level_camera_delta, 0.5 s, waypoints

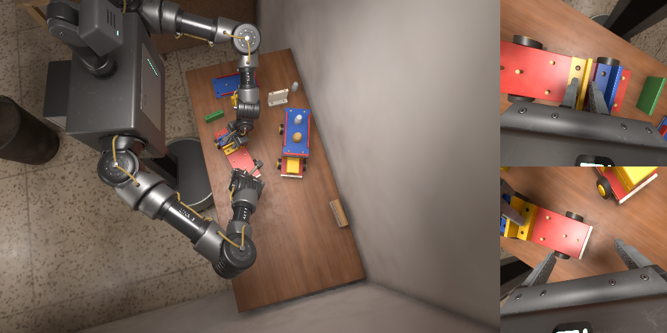R 2 1171 245, 16 94 30, 88 0 -48, 110. L -81 1227 414, -30 94 -16, -48 -1 88, 22. Camera 1310, 0 97 24, 100 0 0

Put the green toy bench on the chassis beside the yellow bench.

R500500500 L512470508500499500500
